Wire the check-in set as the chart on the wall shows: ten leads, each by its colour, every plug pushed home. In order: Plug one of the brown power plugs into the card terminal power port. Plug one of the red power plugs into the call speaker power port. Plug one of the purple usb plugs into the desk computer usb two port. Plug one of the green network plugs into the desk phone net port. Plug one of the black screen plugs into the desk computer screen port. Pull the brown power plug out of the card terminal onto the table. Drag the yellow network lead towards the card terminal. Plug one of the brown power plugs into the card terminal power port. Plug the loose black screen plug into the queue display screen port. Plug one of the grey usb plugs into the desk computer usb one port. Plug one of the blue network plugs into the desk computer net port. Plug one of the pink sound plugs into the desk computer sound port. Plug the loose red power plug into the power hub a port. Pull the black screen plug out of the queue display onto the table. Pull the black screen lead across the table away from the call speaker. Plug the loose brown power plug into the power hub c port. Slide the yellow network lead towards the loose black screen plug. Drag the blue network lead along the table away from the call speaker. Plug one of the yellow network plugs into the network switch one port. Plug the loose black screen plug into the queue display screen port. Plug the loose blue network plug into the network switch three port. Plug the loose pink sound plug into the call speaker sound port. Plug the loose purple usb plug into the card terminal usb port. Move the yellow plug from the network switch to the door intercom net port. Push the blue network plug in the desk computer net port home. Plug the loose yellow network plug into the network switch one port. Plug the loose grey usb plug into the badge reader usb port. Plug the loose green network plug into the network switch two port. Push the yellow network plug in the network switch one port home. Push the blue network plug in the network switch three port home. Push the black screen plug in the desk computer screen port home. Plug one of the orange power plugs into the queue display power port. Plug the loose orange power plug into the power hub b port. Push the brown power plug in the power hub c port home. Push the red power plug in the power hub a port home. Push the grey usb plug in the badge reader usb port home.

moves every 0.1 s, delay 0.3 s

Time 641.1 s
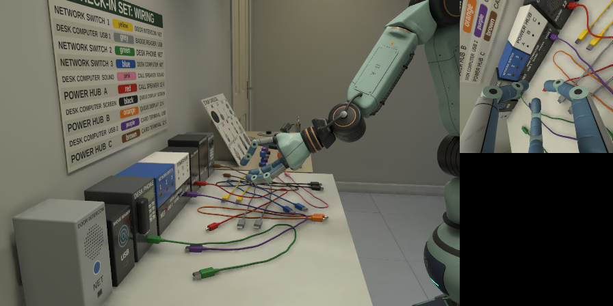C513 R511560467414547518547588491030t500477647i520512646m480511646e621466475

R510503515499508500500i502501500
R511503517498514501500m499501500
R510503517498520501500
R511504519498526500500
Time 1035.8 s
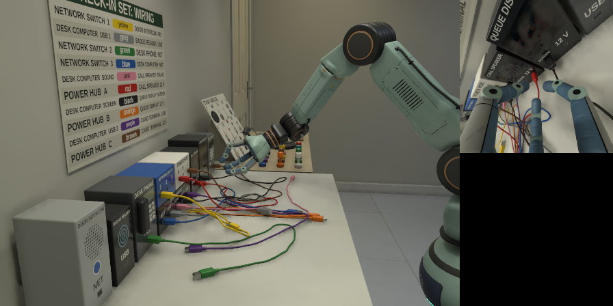C513 R498574535416550481547586519028t500478646i518511646m480511646e589486494

R515496480503466499500
R514497479503467499500
R514498478503467498500
R513498478503467498500
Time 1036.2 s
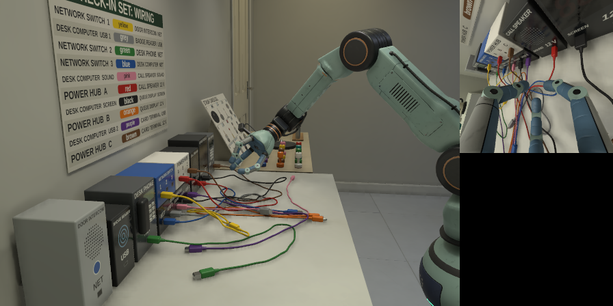C513 R506572525435554447534584543029t500478647i519511647m480511647e587491500

R513499478503467499500
R512499477503467499500
R512500477503468498500
R512501477503468498500
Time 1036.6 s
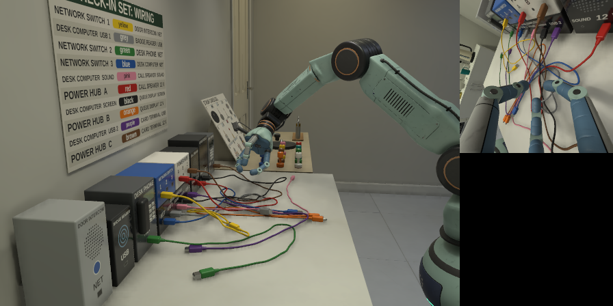C513 R513571516468559426511580559029t500478647i519511647m481511647e581497501

R512502477502467498500
R512503476503467498500
R512504476503468498500
R512504476503468498500
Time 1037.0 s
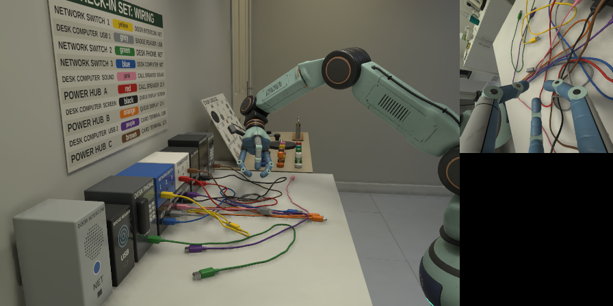C513 R520571506506563423484577562029t500478647i519511647m481511647e574502498

R511506478503470499500
R510507481503473499500
R509507484502476499500
R507508487502481498500
